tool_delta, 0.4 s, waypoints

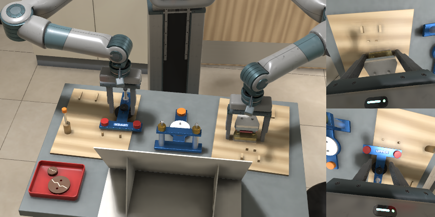R -121 1280 1325, 0 100 0, -100 0 9, 60. L 291 1319 1244, 0 100 0, -100 0 9, 103. Base. Camera 1342, 1 69 72, 100 -1 0

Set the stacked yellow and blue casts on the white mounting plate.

R500500500501501500500 L500500494500500501466 B500500500
